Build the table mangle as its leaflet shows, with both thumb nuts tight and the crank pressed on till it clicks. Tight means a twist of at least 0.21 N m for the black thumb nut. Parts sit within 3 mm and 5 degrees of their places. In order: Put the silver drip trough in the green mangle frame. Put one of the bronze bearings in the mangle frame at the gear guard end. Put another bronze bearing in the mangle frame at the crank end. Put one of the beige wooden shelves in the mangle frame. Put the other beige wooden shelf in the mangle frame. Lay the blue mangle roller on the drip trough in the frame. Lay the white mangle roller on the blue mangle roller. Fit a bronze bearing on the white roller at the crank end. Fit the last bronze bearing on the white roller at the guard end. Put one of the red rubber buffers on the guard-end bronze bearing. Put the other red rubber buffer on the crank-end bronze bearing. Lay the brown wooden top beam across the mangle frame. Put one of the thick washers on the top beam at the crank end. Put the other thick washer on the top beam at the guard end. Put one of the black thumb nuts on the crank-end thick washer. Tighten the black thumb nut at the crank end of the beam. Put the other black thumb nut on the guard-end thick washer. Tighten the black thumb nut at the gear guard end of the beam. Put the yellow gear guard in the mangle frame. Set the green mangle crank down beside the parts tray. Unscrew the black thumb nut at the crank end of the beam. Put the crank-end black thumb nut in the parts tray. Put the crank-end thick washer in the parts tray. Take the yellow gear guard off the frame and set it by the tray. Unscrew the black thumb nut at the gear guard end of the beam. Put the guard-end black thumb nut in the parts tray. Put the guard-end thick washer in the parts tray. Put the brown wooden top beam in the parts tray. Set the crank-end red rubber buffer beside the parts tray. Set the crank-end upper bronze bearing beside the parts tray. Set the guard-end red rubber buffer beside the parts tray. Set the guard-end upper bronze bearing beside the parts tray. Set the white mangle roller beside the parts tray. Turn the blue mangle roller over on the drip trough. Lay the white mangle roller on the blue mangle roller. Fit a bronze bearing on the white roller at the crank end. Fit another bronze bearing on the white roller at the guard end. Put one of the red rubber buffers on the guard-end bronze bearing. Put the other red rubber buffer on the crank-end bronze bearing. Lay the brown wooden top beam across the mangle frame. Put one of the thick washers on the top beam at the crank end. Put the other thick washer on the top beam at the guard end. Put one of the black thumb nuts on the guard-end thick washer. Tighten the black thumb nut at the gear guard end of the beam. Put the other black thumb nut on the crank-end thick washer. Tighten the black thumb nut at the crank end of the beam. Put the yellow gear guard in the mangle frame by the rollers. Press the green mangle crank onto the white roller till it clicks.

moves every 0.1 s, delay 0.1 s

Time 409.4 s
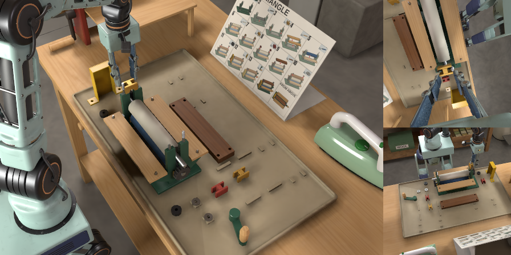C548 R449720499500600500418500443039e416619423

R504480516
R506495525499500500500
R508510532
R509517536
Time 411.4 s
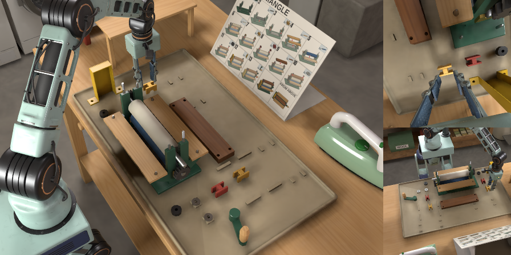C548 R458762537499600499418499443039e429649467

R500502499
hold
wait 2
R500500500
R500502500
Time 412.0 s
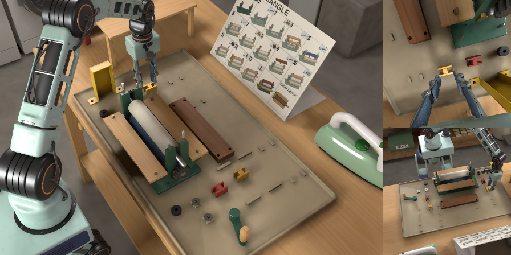C548 R458763537499600499418499443039e429649467

R500504500
R500504500
R500504500
R500504501
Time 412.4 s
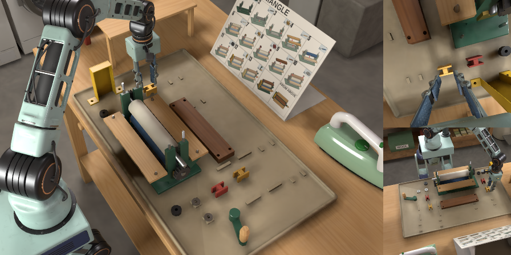C548 R458765537499600499418499443039e429650467

R500504501
R500502500
R500500500
hold
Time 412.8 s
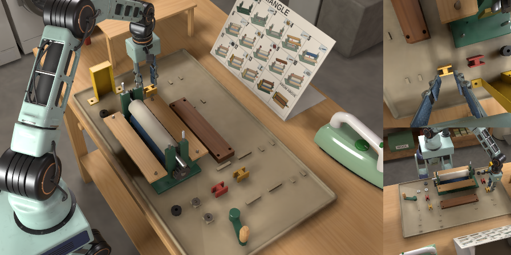C548 R458766537500600500418499443039e429650468

hold
hold
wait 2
R500500500500500500514
R500500500500500500513
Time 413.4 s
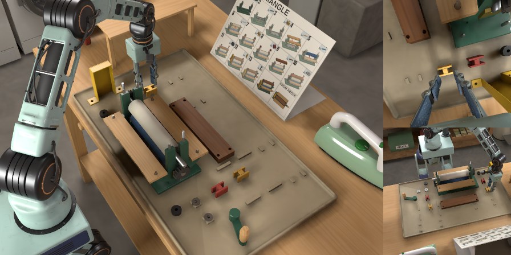C548 R458766537499600499418499443045e429650468

hold
hold
R500499500
R500492500
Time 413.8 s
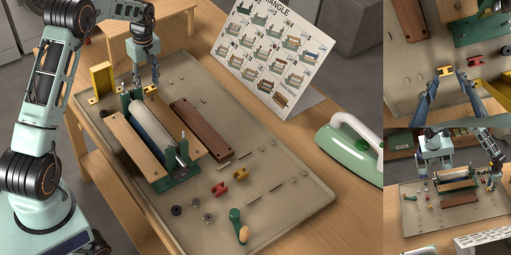C548 R458765537499600499418499443052e429650468

R500482500
R500469500
R500458499500500500512
R500450499
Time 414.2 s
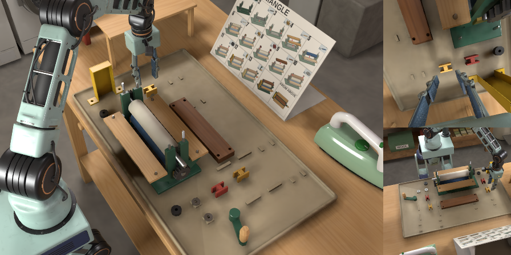C548 R458753537500600500418500443054e428645464

R499448499
R500449495
R502451487
R504459474
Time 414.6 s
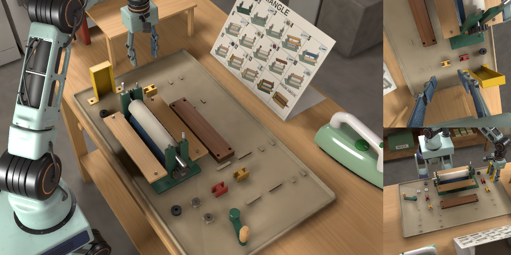C548 R458731535500600500418500443064e425638456

R506468462
R507480454
R508489449
R507494448
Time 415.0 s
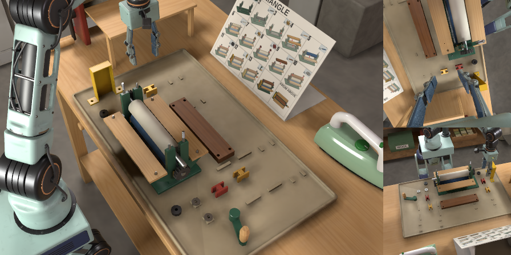C548 R461721513500600500418500443064e423627440

R507495448
R508495449
R508495448
R508496448
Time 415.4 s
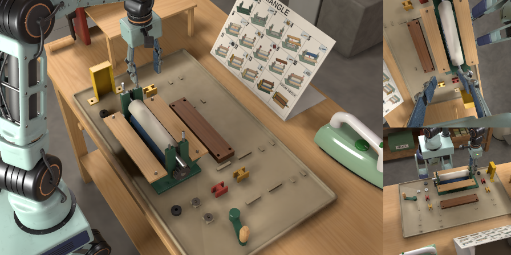C548 R465718491500600501418500443064e419620423

R507499448
R507509454
R505519464
R503523477
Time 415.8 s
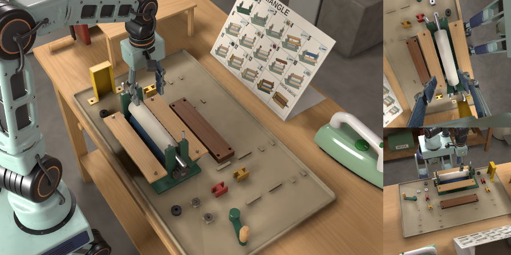C548 R467723473499600500418500443064e416617411

R502521488
R501516496
R501510499
R500505500
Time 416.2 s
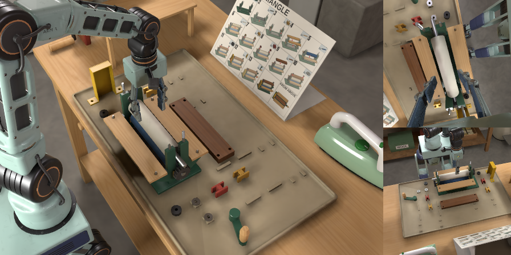C548 R468729471499600500418499443064e417617412

R500502500
hold
R500501500
hold
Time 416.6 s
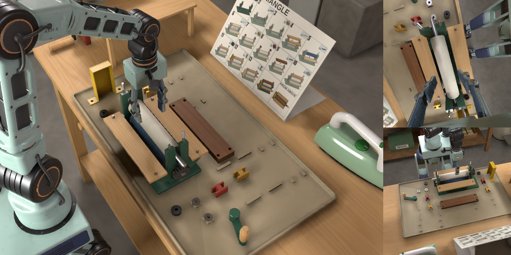C548 R468730471500600500418499443064e417617413

hold
R500506501
R500514501
R500521501
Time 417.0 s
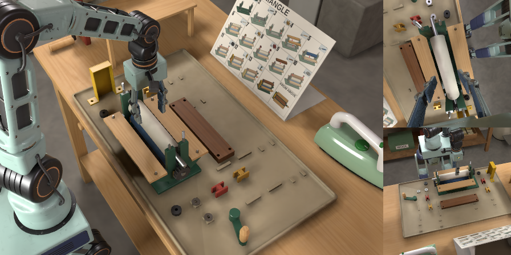C548 R468733471499600500418499443064e418618414

R500523500
R500520500
R501514500
R501509500
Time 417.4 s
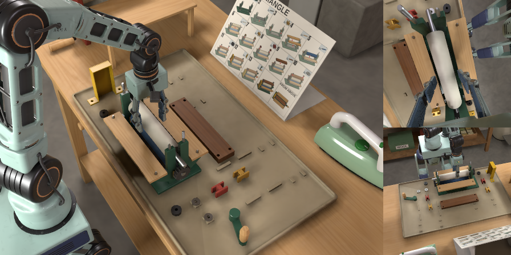C548 R468741471499600499418499443064e420619419

R500505500
R500503500
hold
R500501500
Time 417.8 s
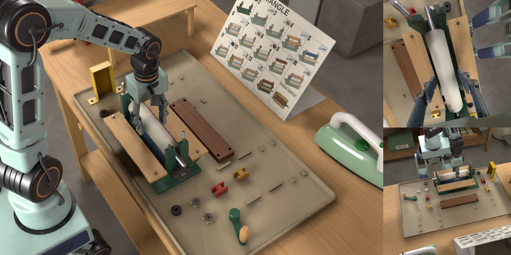C548 R468743471499600500418499443064e421619420

R500500500500500500460
R500500500500500500460
R500500500500500500460
R500500500500500500460
R500500500500500500460
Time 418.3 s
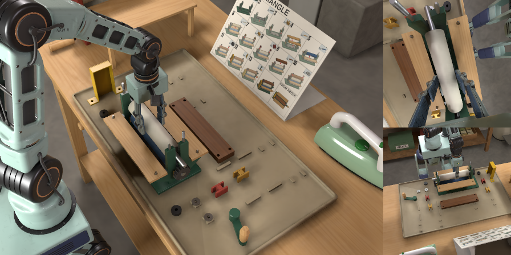C548 R468743471500600500418499443047e421619420

R500500500500500500490
R500499500500500500490
R500495500500500500490
R500489500
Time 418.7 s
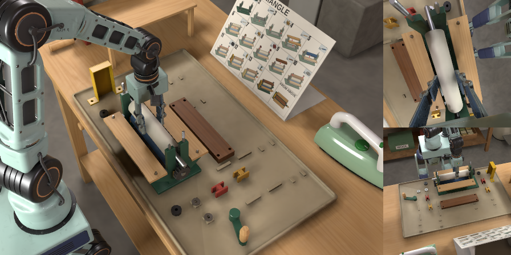C548 R468743471499600500418499443047e420619420

R500480500
R500473500
R500468500
R500466500
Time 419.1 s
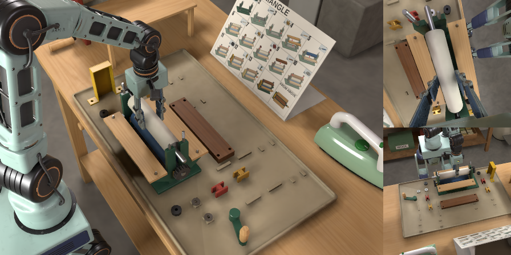C548 R468735471499600500418499443047e418618414

R499461500
R500458503
R505463515
R510475529
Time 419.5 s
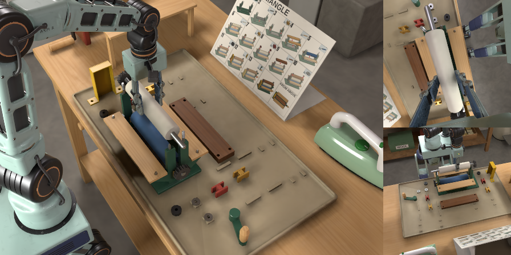C548 R468718472500600500418500443047e415617410

R513497539
R514515542
R514523543
R514523543
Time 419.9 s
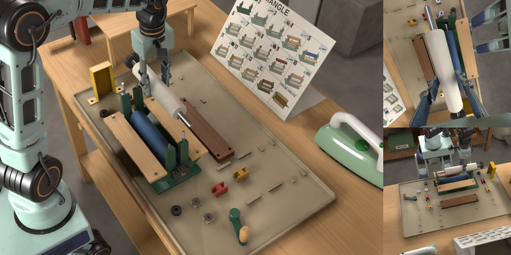C548 R474720489499600499418498443047e423621427

R514523543
R514522543
R515523543
R515523543
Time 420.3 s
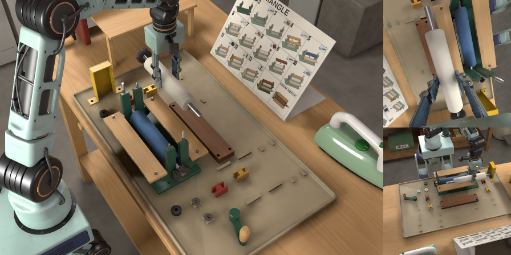C548 R480731507499600499418498443047e432631444

R514523542
R514523543
R514526540
R513530537
